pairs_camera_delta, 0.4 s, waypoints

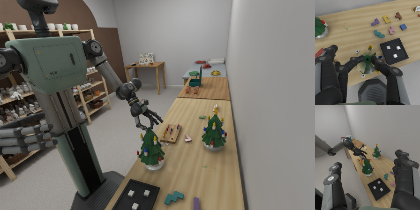R -320 55 413, 73 -25 64, 69 28 -67, 126, tips 0 -75 145, 23 74 147, 0 74 147, -23 74 147. L -45 120 780, 51 86 -7, -68 35 -64, 12, tips 0 16 144, 23 -77 145, 0 -14 146, -23 -78 145. Base. Camera 688, -9 -90 -42

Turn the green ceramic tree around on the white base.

R: position x=+0 y=+0 z=+0 rotation rx=-0.1 ry=+0.0 rz=+0.0 | L: position x=-2 y=-1 z=-2 rotation rx=-1.1 ry=-14.7 rz=-7.2 grip=-11 thumb thumb_x=+0 thumb_y=-22 thumb_z=-11 middle middle_x=+0 middle_y=+32 middle_z=-18 ring ring_x=+0 ring_y=+0 ring_z=+0 | base forward=+0 left=+0 turn_left=+0.0
